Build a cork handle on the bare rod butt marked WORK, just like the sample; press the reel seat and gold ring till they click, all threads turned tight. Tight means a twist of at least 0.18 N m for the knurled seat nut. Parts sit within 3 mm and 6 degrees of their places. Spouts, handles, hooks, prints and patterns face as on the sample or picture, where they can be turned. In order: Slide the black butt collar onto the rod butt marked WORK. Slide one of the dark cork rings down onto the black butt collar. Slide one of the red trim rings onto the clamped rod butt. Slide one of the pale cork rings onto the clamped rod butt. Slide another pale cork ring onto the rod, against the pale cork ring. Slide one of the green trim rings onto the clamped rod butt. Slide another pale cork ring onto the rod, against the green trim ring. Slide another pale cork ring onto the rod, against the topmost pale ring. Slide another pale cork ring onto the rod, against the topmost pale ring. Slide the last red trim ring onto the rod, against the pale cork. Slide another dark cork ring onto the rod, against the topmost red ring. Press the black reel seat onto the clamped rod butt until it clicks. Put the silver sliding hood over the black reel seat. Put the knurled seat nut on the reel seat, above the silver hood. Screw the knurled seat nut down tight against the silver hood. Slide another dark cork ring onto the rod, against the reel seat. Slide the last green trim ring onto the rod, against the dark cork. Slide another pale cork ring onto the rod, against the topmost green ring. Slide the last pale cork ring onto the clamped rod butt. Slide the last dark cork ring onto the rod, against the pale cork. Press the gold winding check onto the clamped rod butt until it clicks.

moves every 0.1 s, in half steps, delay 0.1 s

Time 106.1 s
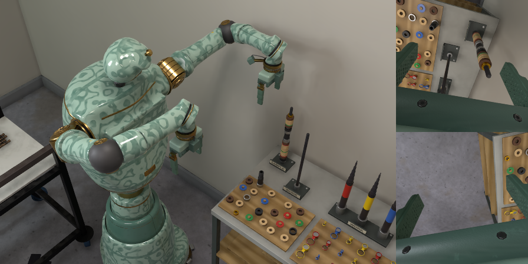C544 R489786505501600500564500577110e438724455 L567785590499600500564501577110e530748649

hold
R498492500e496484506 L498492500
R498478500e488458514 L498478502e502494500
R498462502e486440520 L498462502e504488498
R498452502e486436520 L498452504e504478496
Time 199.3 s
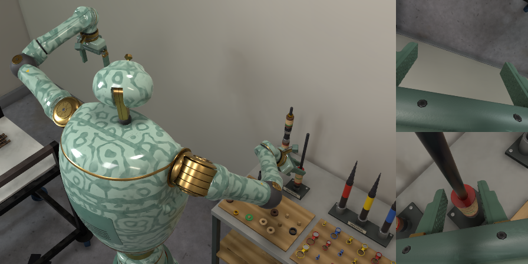C544 R605853557575564517521501402041e556797479 L397771623500600499417501555110e343740581

R498496498
R480496494
R460500489
R448508477
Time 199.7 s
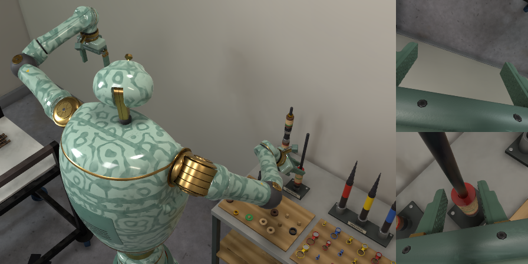C544 R602853556574565517521501402041e555799477 L397770623500600499417501555110e343740581

R446516465
R449530449
R455540435e497514448
R459546427
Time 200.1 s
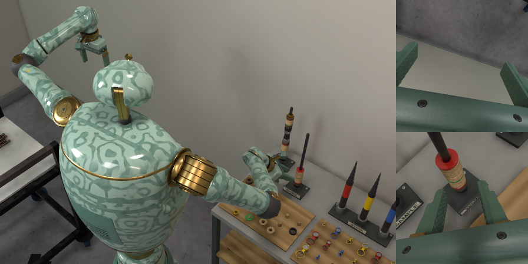C544 R591858547575564517522501402041e554803467 L397770623500600499417501555110e343740581

R461548427
R459546427
R461544431
R469536444
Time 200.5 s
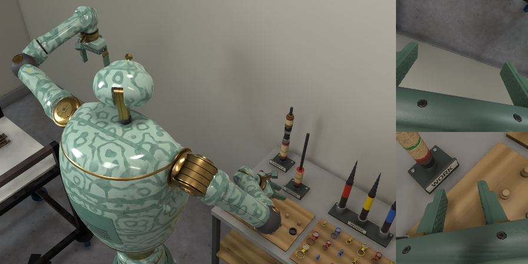C544 R582868531575564517522501402041e552805455 L397770623500600499417501555110e343740581

R477526460
R488512480
R496504494
hold
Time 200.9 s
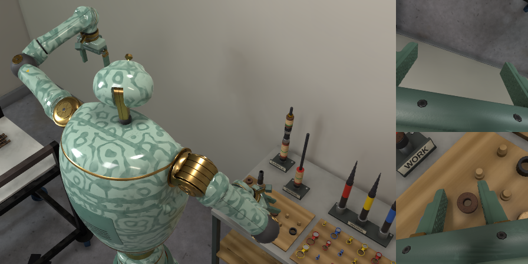C544 R578873524575564517521501402041e551806452 L397770623500600499417501555110e343740581

hold
R502516500
R502532498
R500536498
R498532500
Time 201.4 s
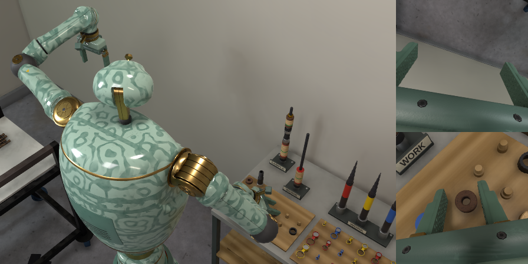C544 R578878524575564517521501402041e549808453 L397770623500600499417501555110e343740581

R500518500
hold
hold
R498498500500500500480
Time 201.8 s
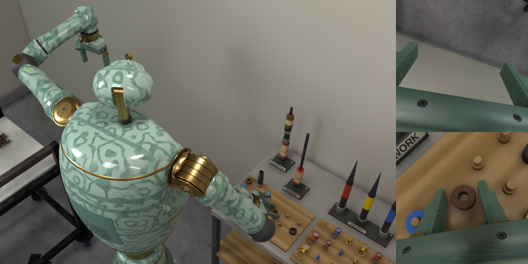C544 R578881524575564517521501402041e548808454 L397770623500600499417501555110e343740581

hold
hold
R500500498
R500496498
R500474500
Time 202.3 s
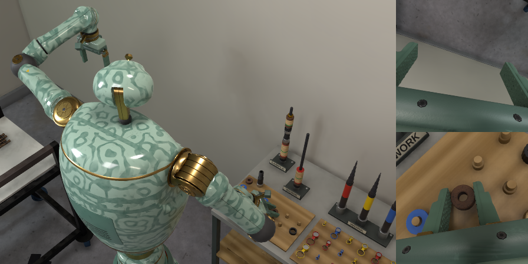C544 R578881524575564517521501402030e548808454 L397770623500600499417501555110e343740581

R502448502
R510426508e526474488
R516410516
R522404524
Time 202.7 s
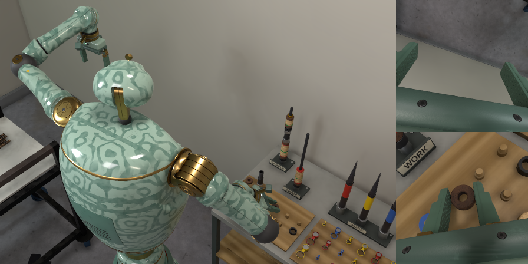C544 R579868525575564517522501402030e553803451 L397770623500600499417501555110e343739581

R524406528
R526406532
R526406532
R526406532
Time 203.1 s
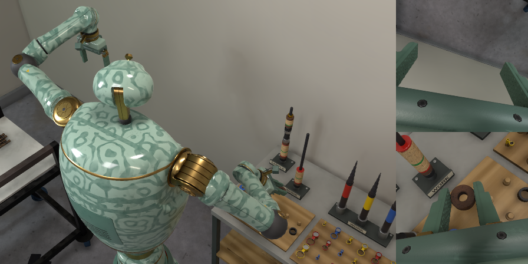C544 R584847531575564517522501402030e558798453 L397770623500600499417501555110e343739581

R526406532
R526406532
R526406532e520474532
R526406532
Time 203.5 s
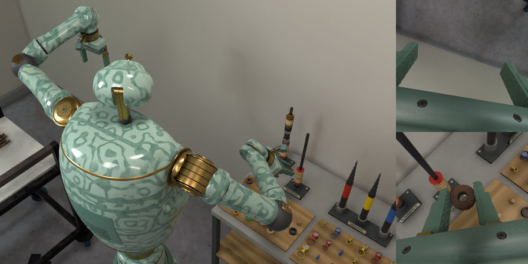C544 R590827538575564517522501402030e562794459 L397770623500600499417501555110e343740581

R526406530
R526406532
R526408532
R526418532
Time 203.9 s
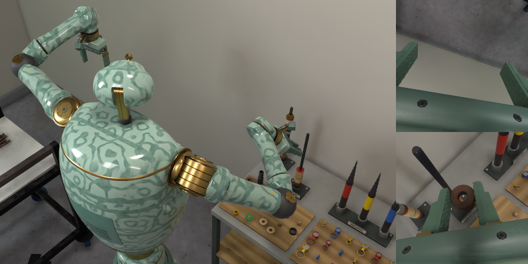C544 R596806545575564517522501402030e565788468 L397770623500600499417501555110e343740581

R528432534
R533460538
R533490540
R522512528
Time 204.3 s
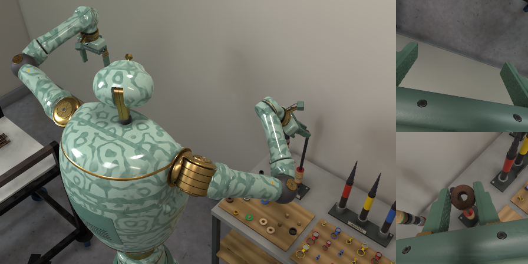C544 R602794553575565516521500402030e565784477 L397770623500600499417501555110e343740581

R510520514
R504516504
hold
hold
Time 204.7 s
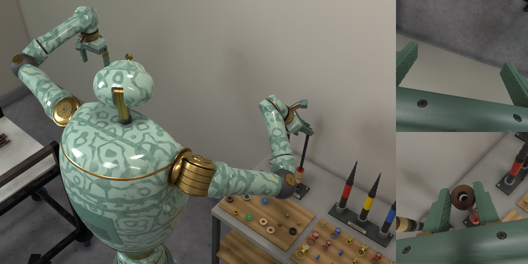C544 R605797556575564517521501402030e565784478 L397770623500600499417501555110e343740581

hold
R502502500
R504508502
R502518502
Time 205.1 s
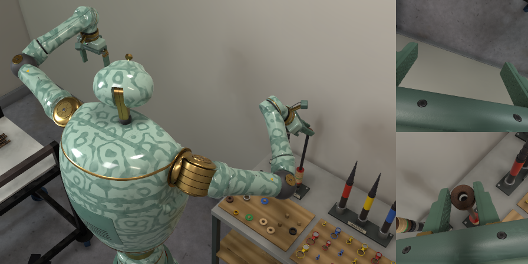C544 R605798556575564517521501402030e565784478 L397770623500600499417501555110e343740581

R500526500
R500518498
hold
hold
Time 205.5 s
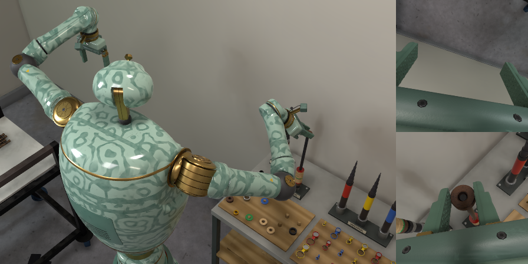C544 R605801556575564517521501402030e565785477 L397770623500600499417501555110e343740581

hold
R500528500
R500556500
R500584500
R500600500
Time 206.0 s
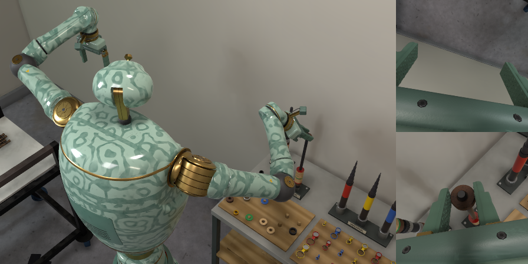C544 R606808556575564517521501402030e564787476 L397770623501600499417501555110e343740581

R498608500
R498610500
R498612500
R498610500
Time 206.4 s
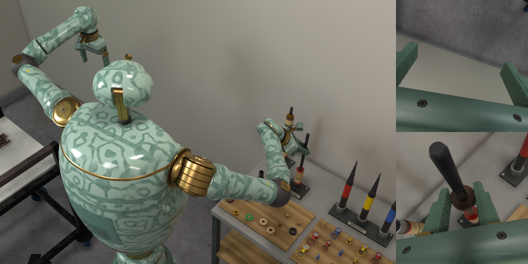C544 R606830556575564517521501402030e560793475 L397770623500600499417501555110e343740581

R498598500
R498586500
R498564500
R498546500
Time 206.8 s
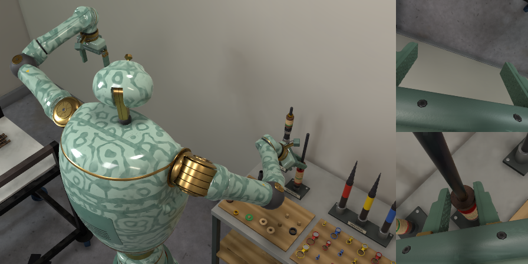C544 R606848557575564517521501402030e556797478 L397770623500600499417501555110e343740581

R496534500
R496534500
R496536500498498504500
hold
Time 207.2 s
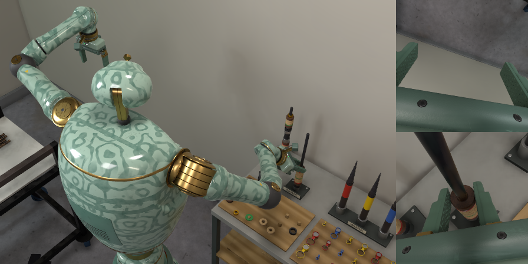C544 R606851557577562517521501402031e555798479 L396770623501600500417501555110e343740581

hold
hold
R498518500498500510512
R498504500
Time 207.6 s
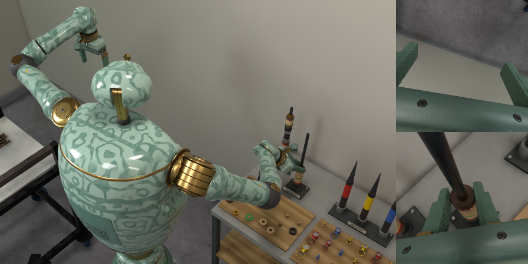C544 R605852557576563517521501402041e555798479 L396771623501600499417501555110e343740581

R502494500
R496488498
R474494492
R454500489
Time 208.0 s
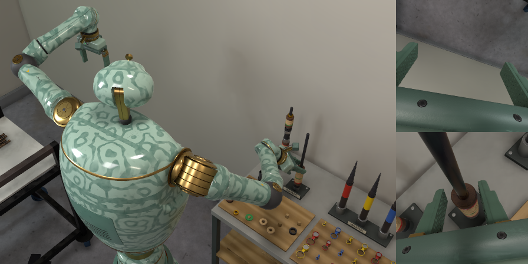C544 R603851556575564517522500402042e555798477 L397770623500600499417501555110e343740581

R438504491
R424506497500500500490
R410508503
R404512509e464528512
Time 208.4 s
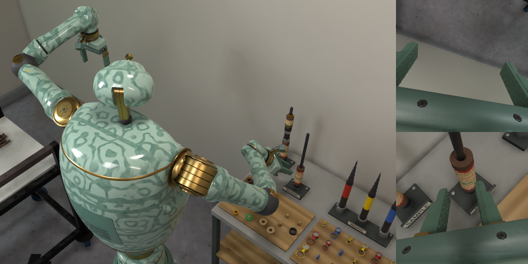C544 R587852555574565517522501402032e551804475 L397770623500600499417501555110e343740581

R402514513e458530521
R402516513e452532521
R408520513
R418526511
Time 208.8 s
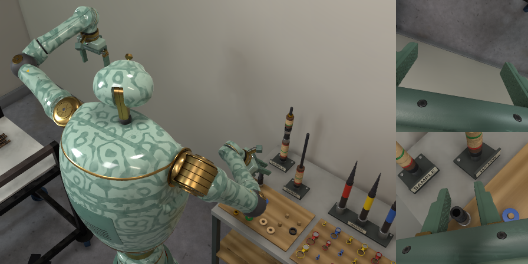C544 R566856559575564517522501402032e541810480 L397770623500600499417501555110e343739581

R444534507
R472536502
R490524500
hold
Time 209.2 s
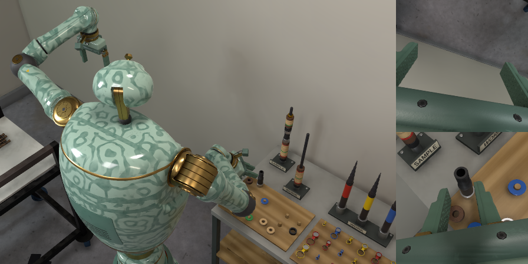C544 R558863560575564517521500402032e535813482 L397770623500600499417501555110e343739581

hold
hold
R516518502
R532536506
R540544505
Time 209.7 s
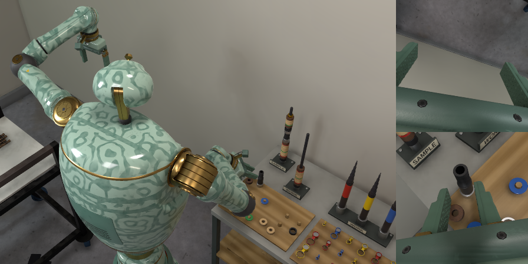C544 R560866560575565516521500402032e536812483 L397770623500600499417501555110e343739581

R538546505
R524542504
R508534502
R500518498
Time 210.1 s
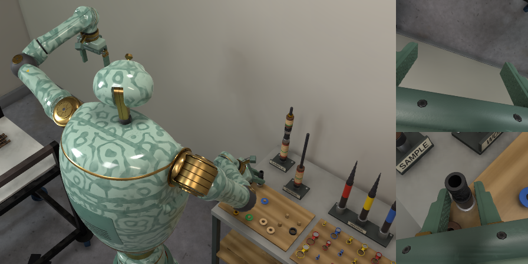C544 R567875561575565516521500402032e535811487 L397770623500600499417501555110e343739581

R500504498
hold
R500500500500500500480
hold
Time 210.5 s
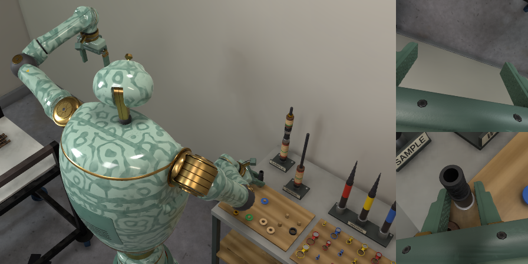C544 R567877561575565517521500402027e535811487 L397770623500600499417501555110e343739581

hold
hold
R500496500
R500476500
R502450498
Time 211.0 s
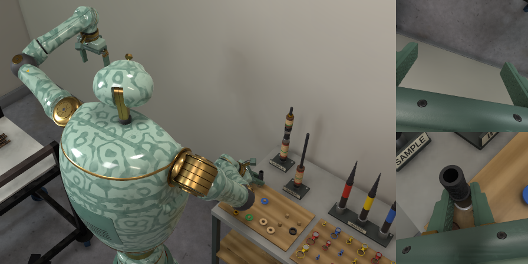C544 R567876561575565517521500402023e536811486 L397771623500600499417501555110e343739581

R510424496
R520410496e536484480
R530404498
R534404498
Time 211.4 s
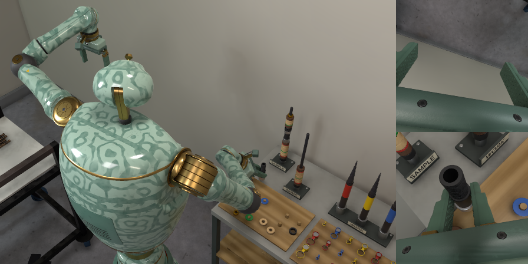C544 R570859561574565517522501402023e543808481 L397770623500600499417501555110e343739581

R536404496
R538404495
R538404495
R536406496
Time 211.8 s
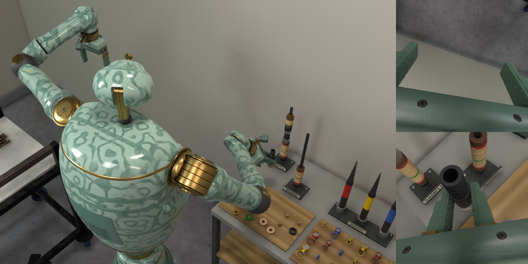C544 R578838560574565517522500402023e549804479 L397770623500600499417501555110e343739581

R536406496
R536406496e526472506
R538404493
R538406495
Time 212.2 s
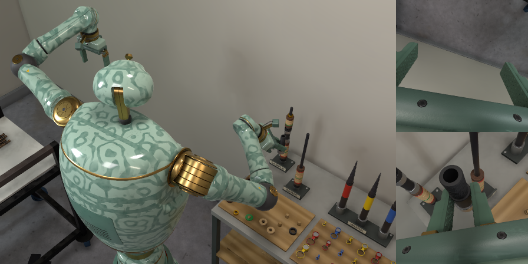C544 R585817558575564517522500402023e555798480 L397771623500600499417501555110e343740581

R536406496
R536406496
R538416495
R540434493
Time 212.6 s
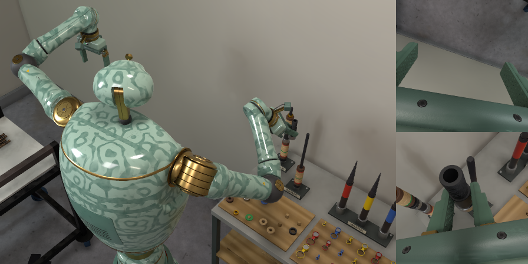C544 R593796557575564517522500402023e558792483 L397770623500600499417501555110e343740581

R548464493
R550490493
R536512494
R518520496
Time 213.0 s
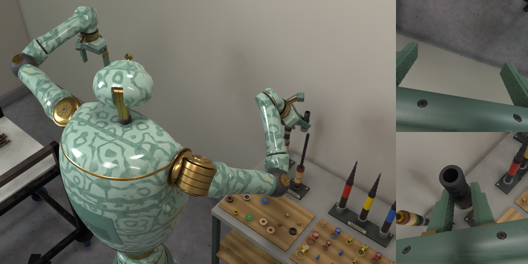C544 R603790556575564517521500402023e562787481 L397770623500600499417501555110e343740581

R506514498
hold
hold
R500502502
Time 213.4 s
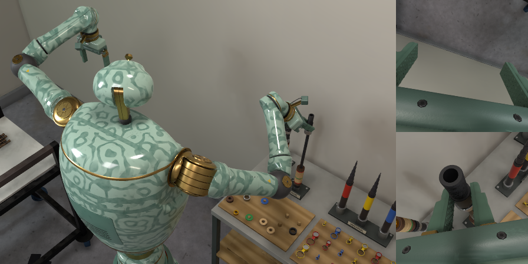C544 R605793556575564517522500402023e562787480 L397770623500600499417501555110e343740581

R504506502
R502516502
R500524500
R500518498
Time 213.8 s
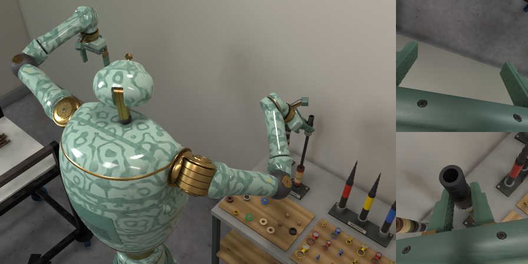C544 R605796556575564517521500402023e562788480 L397770623500600499417501555110e343740581

hold
hold
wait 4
R498496500
hold
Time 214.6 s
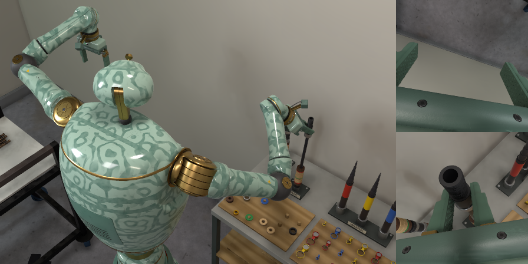C544 R605797556575564517522500402023e562788479 L397770623500600499417501555110e343740581

hold
hold
R498522498
R498546498
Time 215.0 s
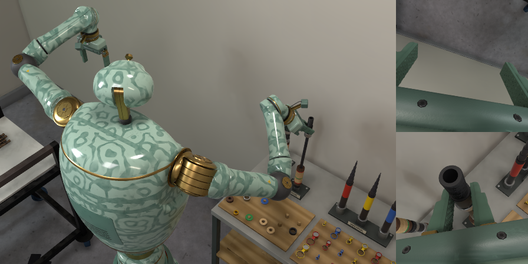C544 R605798556575564517522500402023e562788479 L397770623500600499417501555110e343740581

R498570500
R498588500
R498592500
R498594500
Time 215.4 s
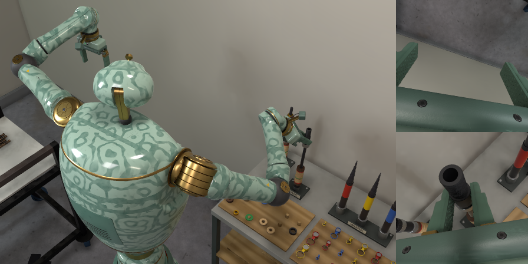C544 R606816556575564517521500402023e560792476 L397770623500600499417501555110e343740581

R498594500
R498592500
R498582500
R498564500
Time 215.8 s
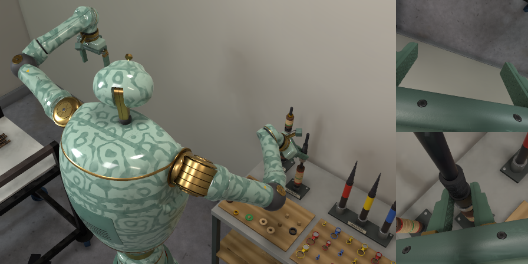C544 R606836556575564517521500402023e557797475 L397770623500600499417501555110e343740581

R496546500
R498530500
R498516500
hold
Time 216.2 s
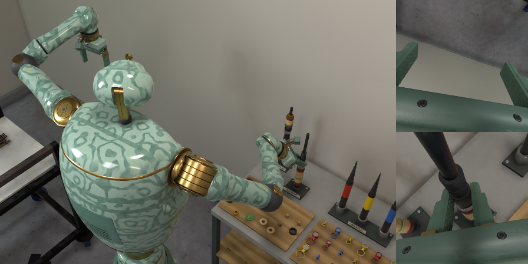C544 R606842556575564517522501402022e556798476 L397770623500600499417501555110e343740581

hold
hold
R496516500
R496524500
R496532500
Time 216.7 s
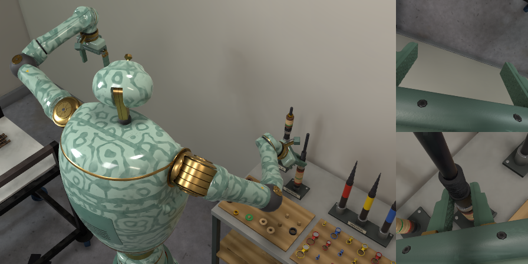C544 R606842556576563517521501402022e556798476 L397770623501600500417501555110e343740581

R496536500
R496538500
hold
hold
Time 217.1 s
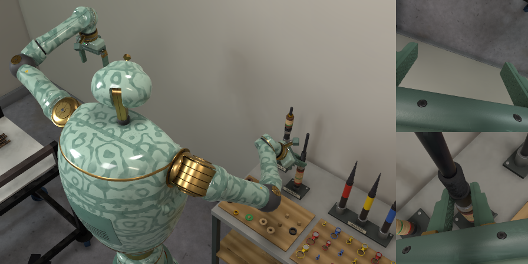C544 R606843556577561517521501402022e555799477 L396770623501600500417501555110e343740581

R504504502500500502500
L506500504
R504504504
R504504504500500500500
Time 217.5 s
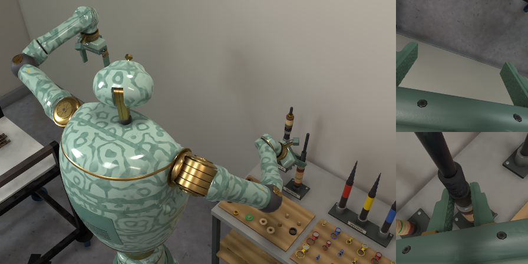C544 R606843556577562517521501402022e555799476 L397771623501600499417501555110e343740581

hold
R504506504498500502500
R504512504498500506500
R504510504496506506500
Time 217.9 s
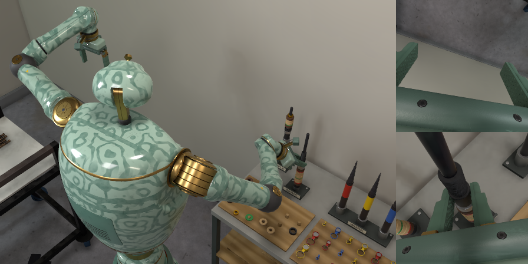C544 R606843556577562517521501402022e555799476 L396770623501600500417501555110e343740581

R504506502496516506500
R504502502498520504500
hold
hold
